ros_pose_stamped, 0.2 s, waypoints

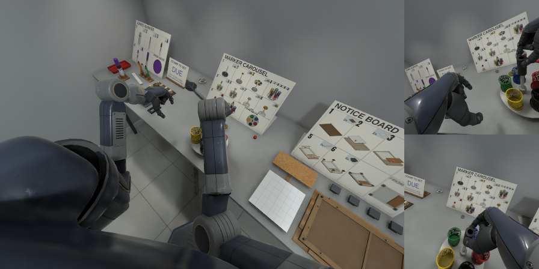R 523 168 224, 19 38 -90, 94 -34 5, 9, tips 15 31 124, 15 65 125, 7 45 63, -10 43 56, -22 42 51. L 480 351 227, 17 -21 -96, -99 0 -17, 42, tips 15 -8 125, 15 -85 126, 7 -44 74, -10 -40 66, -21 -39 59. Base. Camera 101 31 680, 55 23 -81, 39 -92 0
right_pose: {position: {x: 0.5229, y: 0.1681, z: 0.2238}, orientation: {x: -0.796, y: -0.564, z: -0.194, w: 0.104}}
right_gripper: {position: 0.0092}
right_thumb: {thumb_x: 0.0152, thumb_y: 0.0307, thumb_z: 0.1241}
right_index: {index_x: 0.0150, index_y: 0.0649, index_z: 0.1251}
right_middle: {middle_x: 0.0066, middle_y: 0.0449, middle_z: 0.0627}
right_ring: {ring_x: -0.0100, ring_y: 0.0435, ring_z: 0.0557}
right_little: {little_x: -0.0218, little_y: 0.0418, little_z: 0.0505}
left_pose: {position: {x: 0.4796, y: 0.3512, z: 0.2268}, orientation: {x: 0.694, y: -0.707, z: 0.135, w: 0.015}}
left_gripper: {position: 0.0417}
left_thumb: {thumb_x: 0.0148, thumb_y: -0.0078, thumb_z: 0.1245}
left_index: {index_x: 0.0154, index_y: -0.0853, index_z: 0.1256}
left_middle: {middle_x: 0.0066, middle_y: -0.0436, middle_z: 0.0742}
left_ring: {ring_x: -0.0103, ring_y: -0.0403, ring_z: 0.0658}
left_little: {little_x: -0.0214, little_y: -0.0390, little_z: 0.0591}
base: {forward: 0.0000, left: 0.0000, turn_left: 0.000}

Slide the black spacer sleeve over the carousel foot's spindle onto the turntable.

right_pose: {position: {x: 0.5234, y: 0.1680, z: 0.2190}, orientation: {x: -0.796, y: -0.563, z: -0.193, w: 0.105}}
right_gripper: {position: 0.0000}
right_thumb: {thumb_x: 0.0161, thumb_y: 0.0435, thumb_z: 0.1204}
right_index: {index_x: 0.0170, index_y: 0.0516, index_z: 0.1213}
right_ring: {ring_x: -0.0102, ring_y: 0.0437, ring_z: 0.0555}
right_little: {little_x: -0.0214, little_y: 0.0418, little_z: 0.0505}
left_pose: {position: {x: 0.4798, y: 0.3514, z: 0.2264}, orientation: {x: 0.694, y: -0.707, z: 0.135, w: 0.015}}
left_gripper: {position: 0.0414}
left_thumb: {thumb_x: 0.0148, thumb_y: -0.0079, thumb_z: 0.1245}
left_index: {index_x: 0.0154, index_y: -0.0846, index_z: 0.1257}
left_middle: {middle_x: 0.0066, middle_y: -0.0438, middle_z: 0.0736}
left_ring: {ring_x: -0.0104, ring_y: -0.0403, ring_z: 0.0650}
left_little: {little_x: -0.0210, little_y: -0.0390, little_z: 0.0593}
base: {forward: 0.0000, left: -0.0001, turn_left: 0.000}
